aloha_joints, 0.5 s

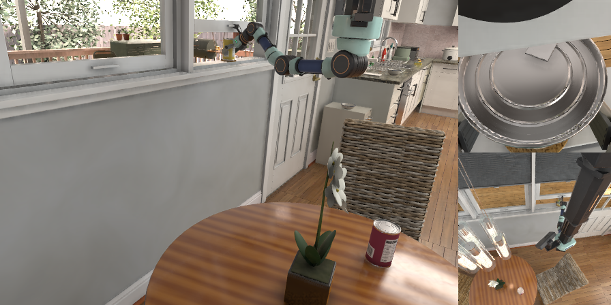R joints 129 76 52 9 -74 -9, -472 -648 1204, -38 -72 -59, -88 47 0, 95. Torso joints 274. Base. Camera 1526 -132 1383, -90 -22 -37, -25 97 5
[2.244, 1.324, 0.903, 0.155, -1.294, -0.153, 0.98, 0.274, 0.000, 0.000, 0.000]

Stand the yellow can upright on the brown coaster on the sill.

[2.247, 1.271, 1.025, 0.155, -1.362, -0.144, 1.00, 0.274, 0.000, 0.000, 0.000]
